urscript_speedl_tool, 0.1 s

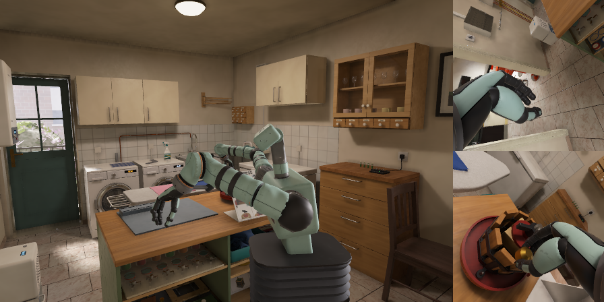R 7 395 1932, 0 100 -1, 69 1 72, 18, tips 12 25 104, 18 55 105, 3 55 105. L -190 304 767, -18 93 -31, 87 1 -49, 15, tips 13 -26 105, 17 -54 105, 4 -53 105. Base. Camera 1474, 0 12 99, 100 1 0

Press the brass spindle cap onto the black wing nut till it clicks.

speedl(in_tool([0.008, 0.196, -0.118, 0.03, 0.03, 0.15]), a=5) # right
rq_move(246) # right
set_thumb([0.000, 0.000, 0.000]) # right
set_index([0.000, 0.000, 0.000]) # right
set_middle([0.000, 0.000, 0.000]) # right
speedl(in_tool([0.002, -0.001, -0.002, 0.00, 0.00, 0.00]), a=5) # left
rq_move(208) # left
set_thumb([0.000, 0.000, 0.000]) # left
set_index([0.000, 0.000, 0.000]) # left
set_middle([0.000, 0.000, 0.000]) # left
set_base([0.000, 0.000, 0.00])
